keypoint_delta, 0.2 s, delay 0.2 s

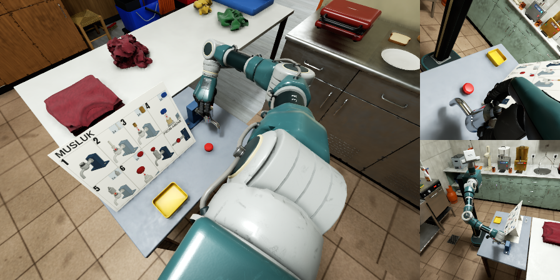R -5 584 524, 1 100 0, -38 1 -92, 38, tips 14 19 124, 24 72 125, 6 72 125, -10 43 56, -22 42 51. Base. Head -57 57. Camera 728, 0 84 54, 100 0 0

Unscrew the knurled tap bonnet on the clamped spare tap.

R501500499533500488464501514t500496500i500507500m501508500r500498505l500499505 B500500500 E500500
